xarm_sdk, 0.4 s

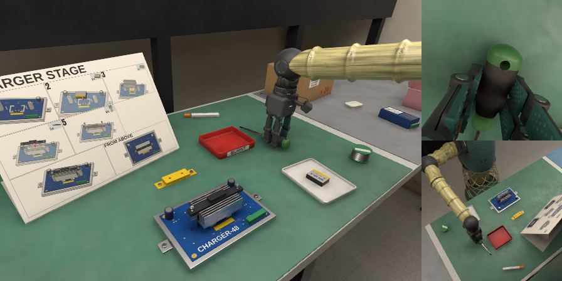R 936 -317 27, 3 1 -100, -34 94 0, 31. Base. Camera 341 163 440, 79 -34 -51, -38 -92 3
arm.set_servo_cartesian([936.4, -317.4, 26.5, -180.0, 2.1, -160.2])
arm.set_gripper_position(238)
base.move(0.0, 0.0, 0.0)

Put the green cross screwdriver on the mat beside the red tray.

arm.set_servo_cartesian([935.3, -318.4, 21.4, -179.9, 0.4, -160.2])
arm.set_gripper_position(0)
base.move(0.0, 0.1, 0.0)
